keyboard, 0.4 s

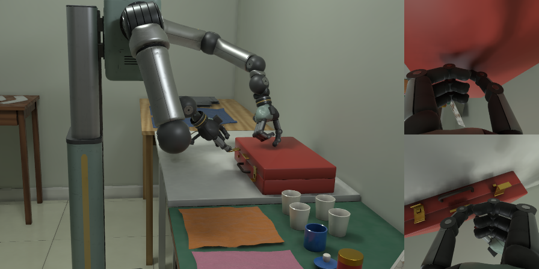R 107 432 1593, 67 68 30, -15 -27 95, 0, tips 0 0 145, 23 11 108, 0 11 108, -23 11 108. L 285 421 1640, 25 90 -37, 92 -11 37, 0, tips 0 1 145, 23 -11 108, 0 -12 108, -23 -11 108. Base. Camera 1312, 1 24 97, 100 -3 0

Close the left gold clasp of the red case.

R> a6 f1 w69 e1 L> f1
